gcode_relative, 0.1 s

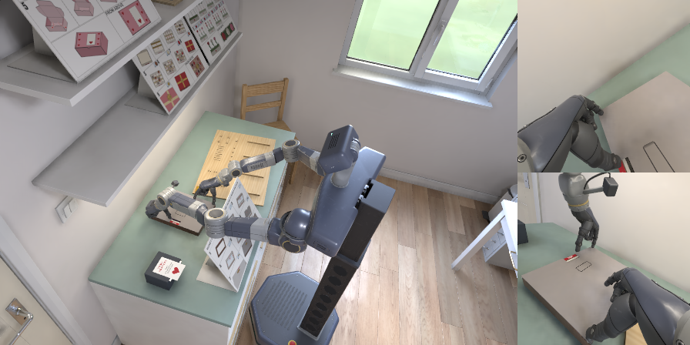R 623 44 55, -3 37 -93, 88 44 15, 57, tips 15 -3 125, 15 96 126, 6 44 74, -10 40 66, -22 40 59. L 739 237 54, -10 -15 -98, -97 -21 13, 56, tips 15 3 124, 15 -92 126, 6 -43 74, -10 -40 66, -21 -39 59. Base. Camera -104 936 1422, 31 -64 -70, -85 -52 9

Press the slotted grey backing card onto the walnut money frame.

T1 G91 G1 X0.1 Y0.6 Z-2.9 A0.4 B-0.7 C0.0 S60.1
T2 G91 G1 X0.2 Y0.7 Z2.6 A0.3 B-0.8 C-0.1 S61.5
T2 M100 (index) 0.0 -1.5 -0.9
